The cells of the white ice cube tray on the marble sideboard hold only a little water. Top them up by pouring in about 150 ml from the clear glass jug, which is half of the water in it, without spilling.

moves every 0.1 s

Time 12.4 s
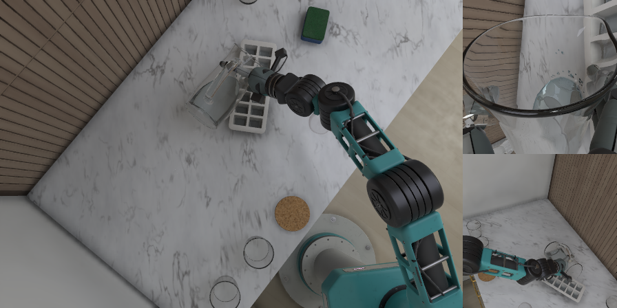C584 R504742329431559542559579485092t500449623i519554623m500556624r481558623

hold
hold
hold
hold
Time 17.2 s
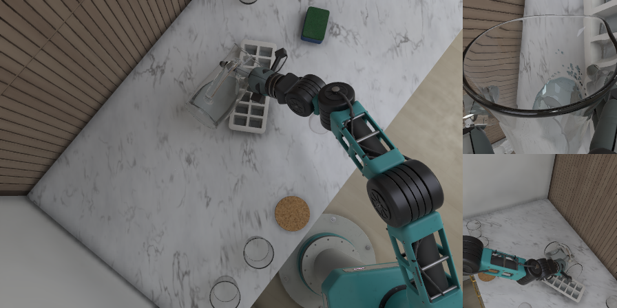C584 R504742329431559542559579485092t500449623i519554623m500556624r481557623

hold
hold
hold
hold
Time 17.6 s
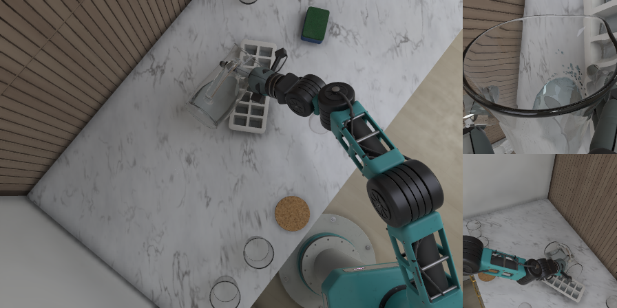C584 R504742329431559542559579485092t500449623i519554623m500556624r481557623

hold
hold
hold
hold
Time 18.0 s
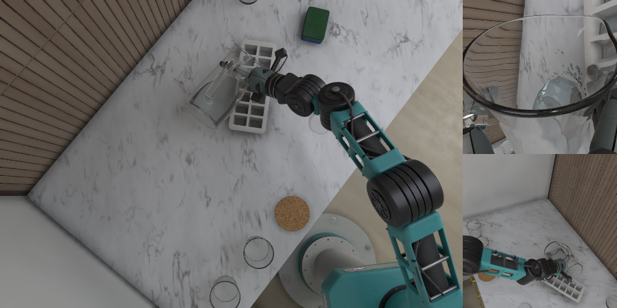C584 R504742329431559542559579485092t500449623i519554623m500556624r481557623

hold
hold
hold
hold
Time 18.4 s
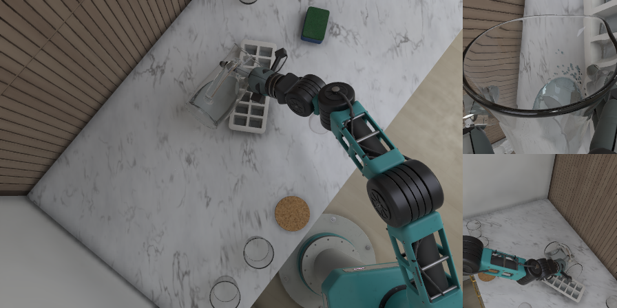C584 R504742329431559542559579485092t500449623i519554623m500556624r481557623

hold
hold
hold
hold
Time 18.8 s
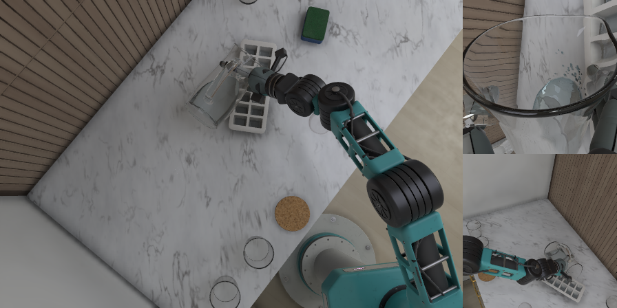C584 R504742329431559542559579485092t500449623i519554623m500556624r481557623

hold
hold
hold
hold
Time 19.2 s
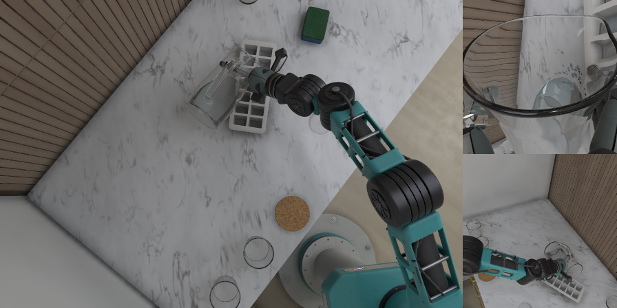C584 R504742329431559542559579485092t500449623i519554623m500556624r481557623

hold
R501498500496500504500
R502500501495500505500t500536497i500471502
R503501501494501506500
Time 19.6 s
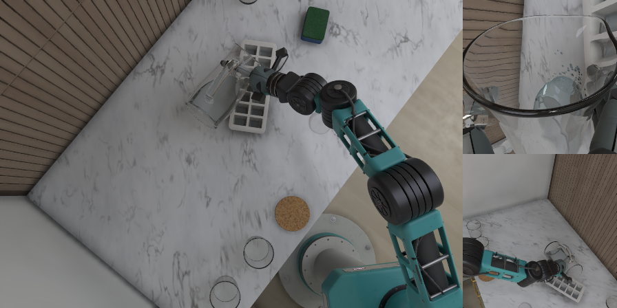C584 R504742330430558540557581483092t500449623i519554623m500556624r481557623

R502501500494500506500
R502500501494500506500
R503501501494500505500
R503500501495500505500
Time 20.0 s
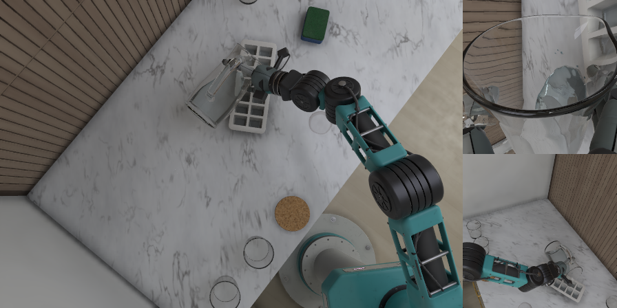C584 R505744330427557537552582477092t500449623i519554623m500556624r481557623

R503501500495500505500
R502500500495500505500
R501499500496500504500
R501497499497500503500
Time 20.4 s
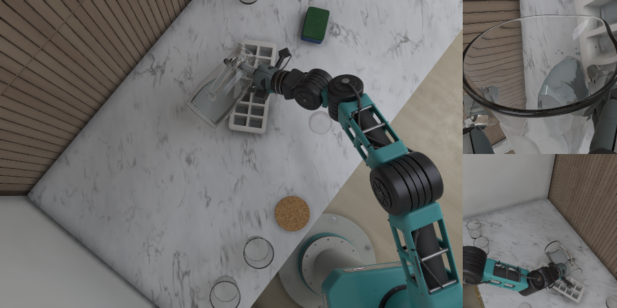C584 R505744330424555535549583475092t500449623i519554623m500556624r481557623

R501497496497500503500
R501497495496500504500
R501496494
R501496494497500503500
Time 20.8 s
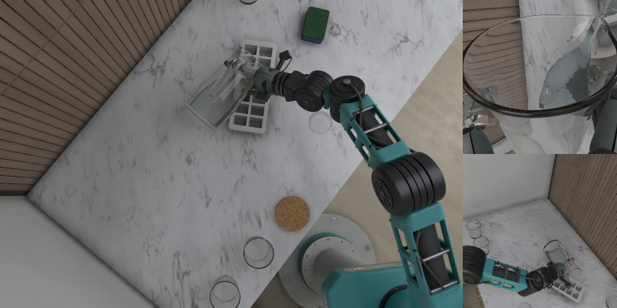C584 R505744328423554534547584473092t500449623i519554623m500556624r481557623

R500496494497500503500
R500497494496500504500
R500496492
R501497492497500503500
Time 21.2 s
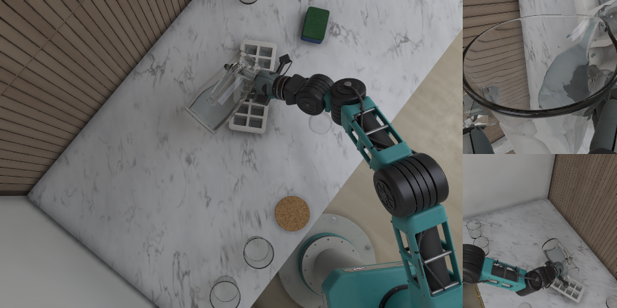C584 R505743326422553533545584471092t500449623i519554623m500556624r481557623

R500496492497500503500
R500497492496500503500
R499496491
R500497490
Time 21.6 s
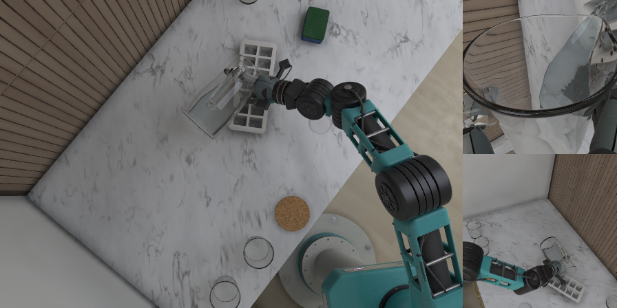C584 R505743323422553532544584469092t500449623i519554623m500556624r481557623

R500497490498500503500
R500498490
R499497490497500502500
R499497490497500502500t500535497i500470502m500474503r500475503
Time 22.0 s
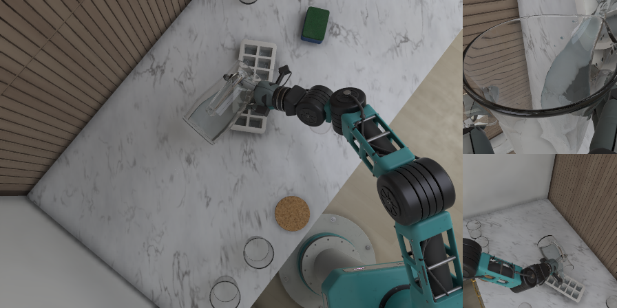C584 R504743318421553532543584468092t500449623i519554623m500556624r481557623

R499498490
R500498490497500503500
R499497490
R500497490
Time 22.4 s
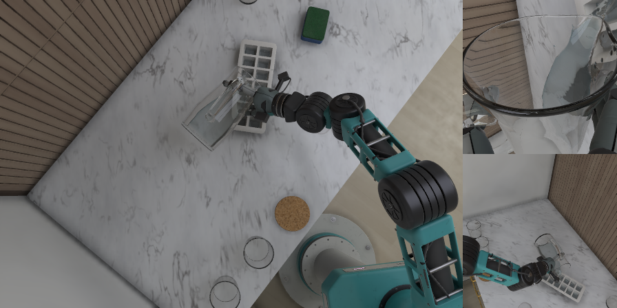C584 R504743315420552531542585467092t500449623i519554623m500556624r481557623

R499497489498500502500
R500497489
R499498489497500502500
R499497490497500503500
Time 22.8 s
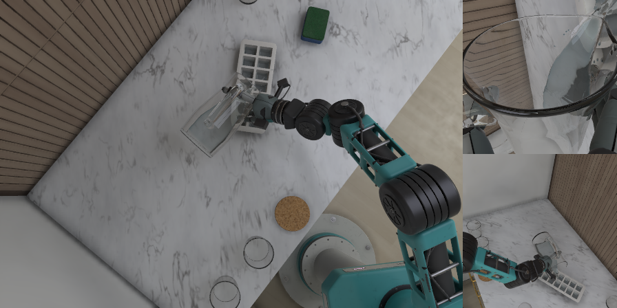C584 R503742310420552531542584466092t500449623i519554623m500556624r481557623

R499498489
R500497490
R500498490498500502500
R500497490
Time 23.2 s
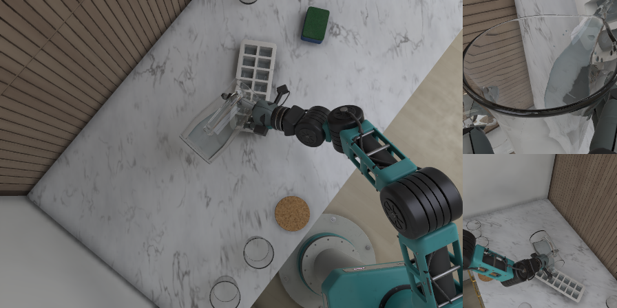C584 R503742305420551531541585466092t500449623i519554623m500556624r481557623

R499498489
R499498490
R499499491
R499498490
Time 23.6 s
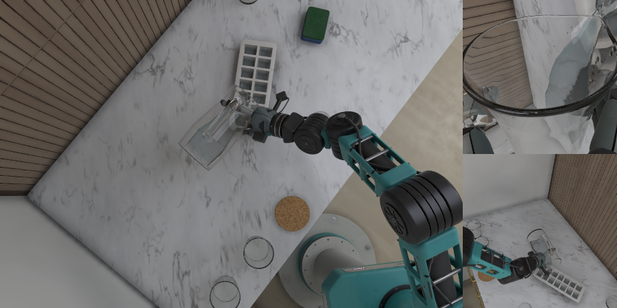C584 R502742301420551531541585466092t500449623i519554623m500556624r481557623

R499497490
R499497491
R499498492
R500499492
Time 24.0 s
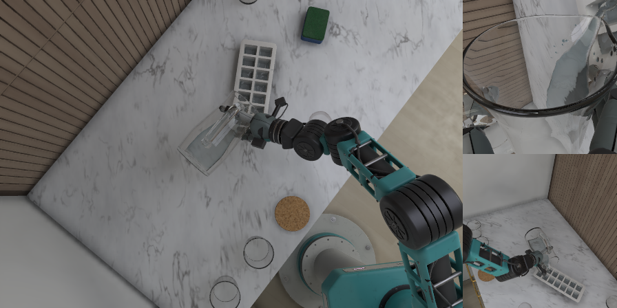C584 R501742298420551530541585466092t500449623i519554623m500556624r481557623

R500498492
R500498493
R499498492
R499498493
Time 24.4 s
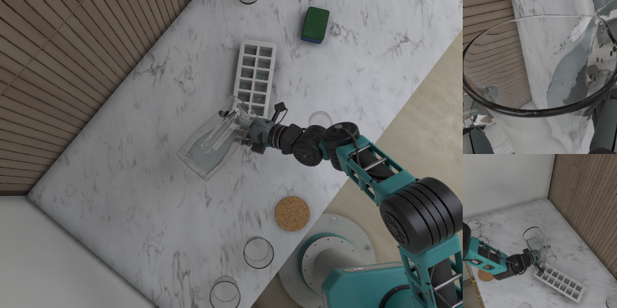C584 R501742295420551531541585466092t500449623i519554623m500556624r481557623

R499498494
R499500493500500500500
R498501492503500497500
R496503493506500495500
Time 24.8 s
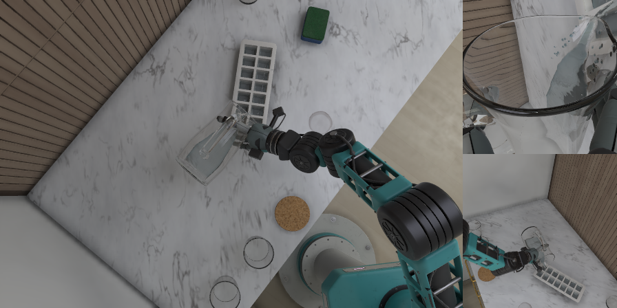C584 R500743292422553533544584470092t500449623i519554623m500556624r481557623

R496504494507500493500
R495499494509500491500
R495492494510500491500
R496487494510500491500
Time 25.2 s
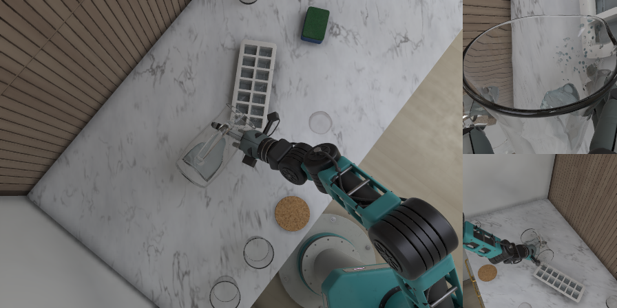C584 R498743290430558541557581483092t500449623i519554623m500556624r481557623

R497485495508500492500
R498489497504500496500t500535497i500469502r500476503
hold
hold
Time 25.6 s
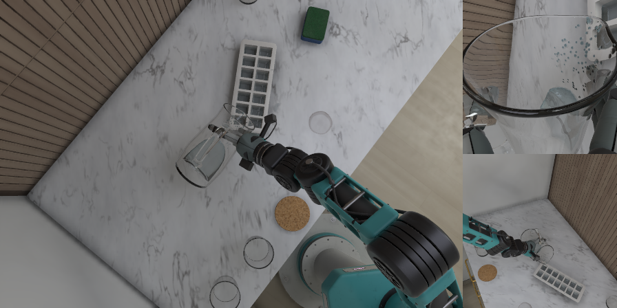C584 R497740289434560546562577489092t500448623i519554624m500555624r481557623

hold
hold
hold
hold
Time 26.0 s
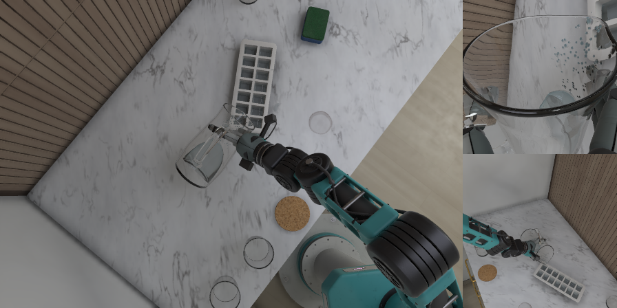C584 R497740289434560545562577489092t500448622i519554624m500555624r481557623

hold
hold
hold
hold
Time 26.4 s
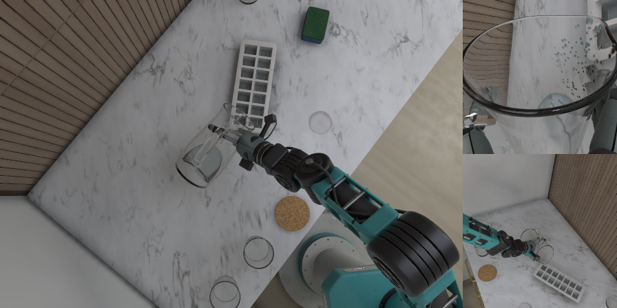C584 R497740289434560545562577489092t500448622i519554624m500555624r481557623

hold
hold
hold
hold
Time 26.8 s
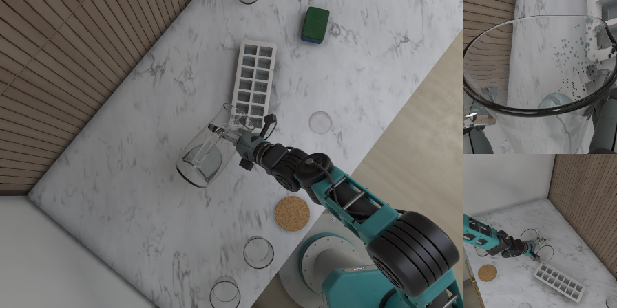C584 R497740289434560545562577489092t500448622i519554624m500555624r481557623

hold
hold
hold
hold
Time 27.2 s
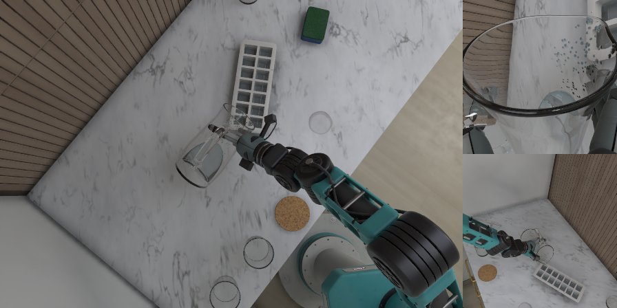C584 R497740289434560545562577489092t500448622i519554624m500555624r481557623

R497494497500497500500
R493490494502494498500
R489486491505490497500
R487483490507487496500
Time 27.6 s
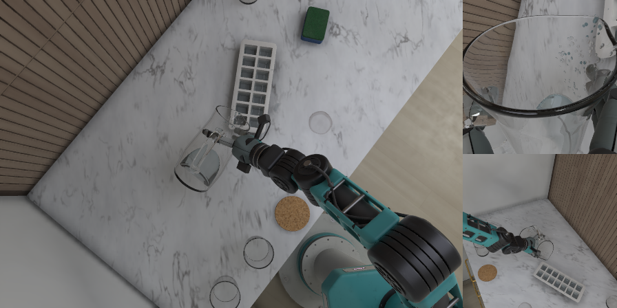C584 R494736286432560542567574501092t500448622i519554624m500555624r481557623

R485482490508486495500
R486482489508486495500
R486483489509486496500
R487484490509486497500
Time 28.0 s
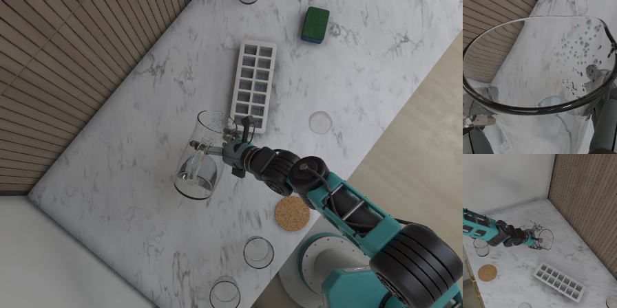C584 R487730282429560537570566526092t500448622i519553624m500555624r481557623

R487486491509486497500
R487486491510486498500
R487488490510487498500
R487489491511487498500
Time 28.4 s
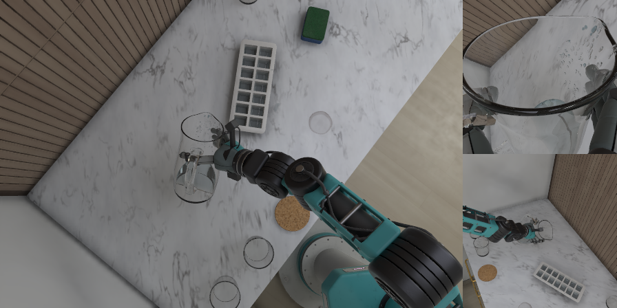C584 R482726278426558533566558548092t500448622i519553624m500555624r481557623

R488491491512487499500
R488492492512488499500
R488493491512488500500
R487493490512488500500
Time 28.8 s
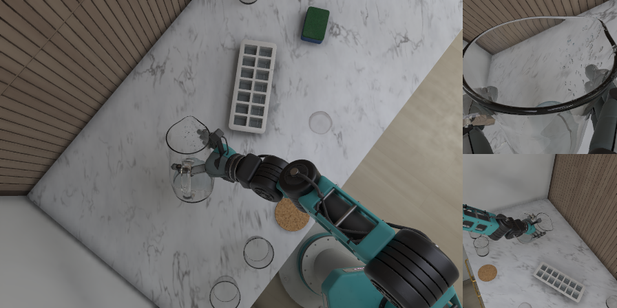C584 R476723274420553529554543572092t500447622i519553624m500554624r481556624

R487494491512489500500
R485494490512489501500
R485495490513489502500i500471502m500477502r500479503
R484496489513489503500
